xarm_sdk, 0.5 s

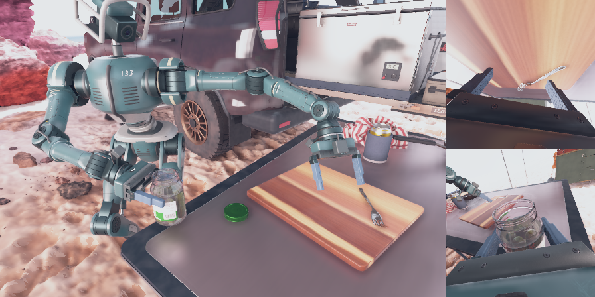R 542 297 97, 26 94 -21, 96 -27 -1, 80. L 444 747 62, 56 14 -82, -25 97 -1, 110. Camera 1089 482 464, -91 -8 -41, -7 100 -4
right.set_servo_cartesian([542.5, 296.7, 96.9, -176.2, -77.8, 70.6])
right.set_gripper_position(619)
left.set_servo_cartesian([443.7, 746.7, 61.7, -179.3, 34.9, -165.0])
left.set_gripper_position(849)

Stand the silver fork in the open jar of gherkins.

right.set_servo_cartesian([542.3, 296.4, 98.7, -176.3, -78.1, 70.7])
right.set_gripper_position(543)
left.set_servo_cartesian([438.1, 771.8, 56.6, -179.8, 38.2, -165.3])
